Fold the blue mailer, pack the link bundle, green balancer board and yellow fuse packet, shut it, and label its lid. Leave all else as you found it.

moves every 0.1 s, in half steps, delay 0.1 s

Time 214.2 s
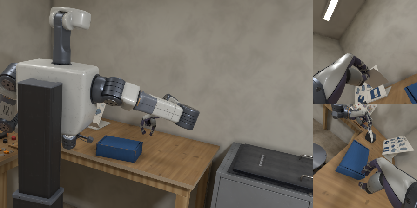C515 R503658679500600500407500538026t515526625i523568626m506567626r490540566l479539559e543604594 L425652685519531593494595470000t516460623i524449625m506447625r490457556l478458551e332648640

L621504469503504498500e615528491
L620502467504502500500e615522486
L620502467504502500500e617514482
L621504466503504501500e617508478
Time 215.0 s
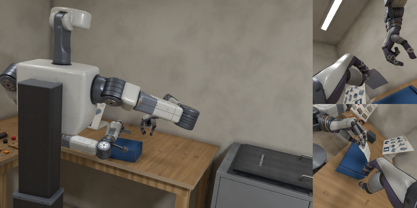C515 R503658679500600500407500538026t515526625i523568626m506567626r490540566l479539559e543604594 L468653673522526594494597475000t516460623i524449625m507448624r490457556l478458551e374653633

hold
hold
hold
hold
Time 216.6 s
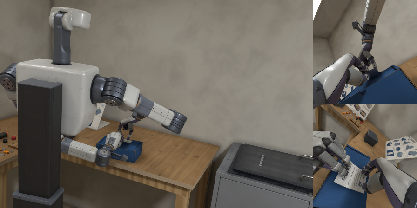C515 R471673689500600500408500540026t515526625i523568626m506567626r490540566l479539559e531617610 L467671671521543588490590458000t516460623i524449625m507448624r490457556l478458551e373656627

R500522500 Lt500498500i500501500m500501500
L501498502t500501500i500499500m500499500
L502496503t500503500i500496500m501496500
L503496505t500500499i500500499m500500499
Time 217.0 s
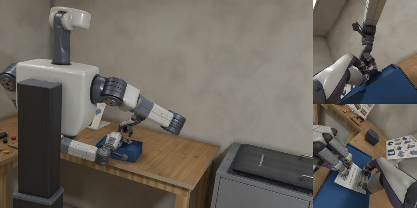C515 R471675689500600500408500540026t515526625i523568626m506567625r490540566l479539559e531618610 L467671671520545587490589456000t516461624i524447626m506446625r490457556l478458551e373656627

Rt500500499m500501500 L500496504t500501500i500499500m500498500
L500496504t500506500i500493500m500494500r500501501l500500501
L500496504t500511501i500490500m500491501r500502504l500500503
L502496503t499512501r500501503l500501503
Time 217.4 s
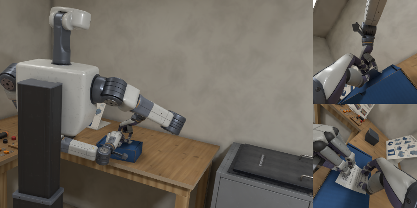C515 R471675689499600500408499540026t515526624i523567625m506567625r490540566l479539559e531618610 L467670672520545587490589456011t516467624i524441625m507440625r490458557l478458552e373656627

Lt499510500r500502506l501502505
R502506499499500498500i500499499 Lt499506500r500500504
Rt500504500i500497500m500499500r500500499 Lr500500504l500500503
Rt501509498i500495499m500496499r500500497l500500497 Lr500500502l500500502
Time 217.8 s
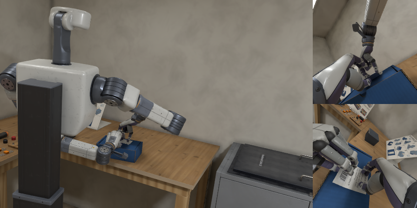C515 R471675689500600500408500540026t515526624i523567625m506567625r490540566l479539559e531618610 L468670672520545587490589456024t515476624i524437625m507437625r490459563l479460557e373656627

Rt501511498i500495499m500495499 Lt499500500r500500502l500500502
Rt500507498i500497499m500497499r500500497 L498500497t500496500i499502500m500502500r500501502
Rt499493502i500504501m500504501r500500502l500500502 L497500490502500499500t501489498i499504499m499505498r500500499l501500499
Rl500499502 L495502484t501483496i499507498m499507497r500500497l501500497
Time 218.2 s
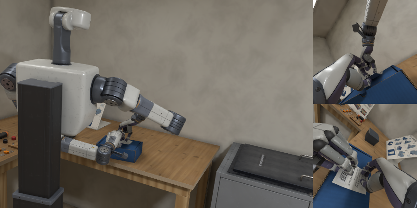C515 R471675689500600500408500540015t516534622i523564624m506563624r491540563l479539557e531618610 L467670671520545587490589456019t516473624i523439625m506439625r490459565l478460559e373656627

Ri500506502l500500502 L497502479504502500500t499498500i500497500m500497500r500500501l500501501
R502506499t499495501m500503501r499500502l500500502 L495500473504502500500t499504502i501493501m501493502r500500502l500500502
Rt499496501i501504501m500502501 L495500468506500499500t499507502l500500502e499502494
Rt499496500r500500501 L493498460506500499500m500497501r500500501e498506485
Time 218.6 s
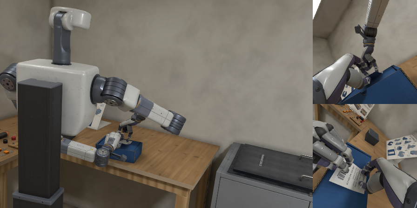C515 R471675689500600500408500540025t516527624i524567626m506567625r490540566l478539560e531618610 L466670667521542588490591459023t515473625i524435625m507436625r490459565l479461559e372656626

Rt498497500 L492498454508500498500t499501500e492514467
Ri500503500m500501501 L493498456508500498500e491516461
L496498470t500498499
Rt497500500
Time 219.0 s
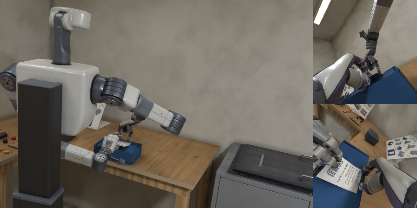C515 R471674689500600500408500540029t515524624i524569626m506568626r490540566l478539560e531618610 L465670661521537590491593464025t514474625i524434625m506435625r490460566l479461559e371658622

Rt500501500m500499500 Lt501498499
Rt501504499i499498499m500498499l501500499
Rt501509499i499495499m500496499r500500498l501500498
Rt501513497i499493498m500494498r500500497l501500497 L501500502t500499500
